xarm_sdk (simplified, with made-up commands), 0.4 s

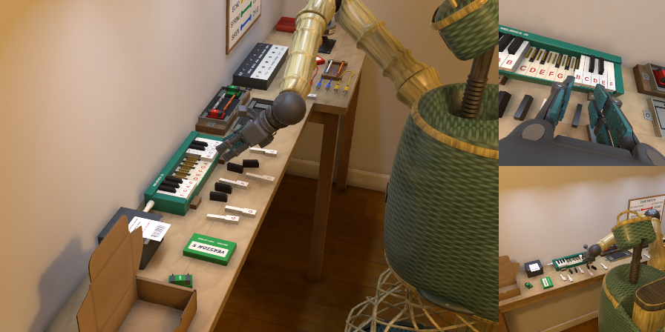R 645 -51 78, 72 -8 -69, -11 -99 0, 36. Camera 240 1367 973, 20 -82 -54, -97 -25 3
arm.set_servo_cartesian([644.6, -50.6, 78.4, -180.0, -46.3, -6.4])
arm.set_gripper_position(273)

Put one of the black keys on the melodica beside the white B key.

arm.set_servo_cartesian([621.4, -53.1, 76.9, -180.0, -46.1, -7.7])
